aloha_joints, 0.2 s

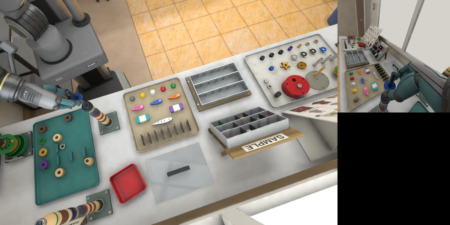R joints -39 8 -51 103 57 63 -46, 480 83 1001, -18 47 -86, 93 37 0, 14, tips 13 21 104, 13 57 105, 5 37 53. Torso joints 446. Base. Camera 792 239 1419, -34 11 -93, 46 89 -6
[-0.676, 0.148, -0.893, 1.799, 0.990, 1.098, -0.803, 0.17, 0.013, 0.021, 0.104, 0.013, 0.057, 0.105, 0.005, 0.037, 0.053, 0.446, 0.000, 0.000, 0.000]

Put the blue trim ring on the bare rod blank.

[-0.665, 0.212, -0.897, 1.888, 1.100, 1.054, -0.945, 0.00, 0.014, 0.031, 0.102, 0.014, 0.047, 0.103, 0.005, 0.037, 0.053, 0.446, 0.000, 0.000, 0.000]
